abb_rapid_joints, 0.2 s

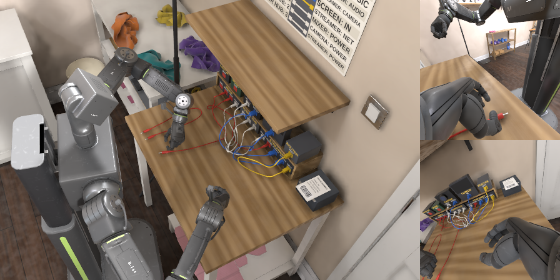R joints 37 67 -37 129 86 -51 81, 428 -125 185, -21 86 -47, 91 0 -41, 18, tips 12 24 105, 20 55 105, 5 54 106, -8 34 56, -18 33 50. L joints 73 67 -95 111 123 -70 -47, 322 206 54, -52 3 -85, -2 100 4, 12, tips 15 -22 90, 15 -57 92, 6 -37 62, -9 -34 56, -18 -33 50. Torso joints 658. Base. Camera 185 -823 1395, 19 59 -78, 97 -25 4
T_ROB_R: MoveAbsJ [36.5,67.4,-37.4,128.8,86.3,-51.3,80.7], vmax, fine, tool0;
T_ROB_R: g_MoveTo 18.1;
T_ROB_R: Set_thumb [12.4,23.7,104.7];
T_ROB_R: Set_index [19.8,54.6,105.1];
T_ROB_R: Set_middle [4.9,54.3,105.6];
T_ROB_R: Set_ring [-8.3,34.2,55.6];
T_ROB_R: Set_little [-17.6,33.1,50.1];
T_ROB_L: MoveAbsJ [72.6,66.9,-94.5,111.3,123.1,-70.1,-46.8], vmax, fine, tool0;
T_ROB_L: g_MoveTo 11.7;
T_ROB_L: Set_thumb [14.7,-22.3,90.3];
T_ROB_L: Set_index [14.5,-56.6,91.7];
T_ROB_L: Set_middle [5.7,-36.6,61.9];
T_ROB_L: Set_ring [-8.6,-33.8,55.6];
T_ROB_L: Set_little [-18.1,-33.2,49.8];
Set_torso [658.4];
Set_base [0.0,0.0,0.0];

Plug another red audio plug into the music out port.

T_ROB_R: Set_thumb [12.3,23.8,104.7];
T_ROB_R: Set_middle [4.9,53.7,105.7];
T_ROB_R: Set_little [-17.3,33.2,50.3];
T_ROB_L: MoveAbsJ [69.2,65.2,-95.0,108.7,122.6,-68.3,-52.4], vmax, fine, tool0;
T_ROB_L: g_MoveTo 11.9;
T_ROB_L: Set_thumb [14.7,-22.1,90.3];
T_ROB_L: Set_index [14.5,-56.4,90.9];
T_ROB_L: Set_middle [5.7,-36.5,61.1];
T_ROB_L: Set_ring [-7.9,-33.5,55.0];
T_ROB_L: Set_little [-17.9,-33.2,49.9];
Set_base [0.2,0.1,0.0];
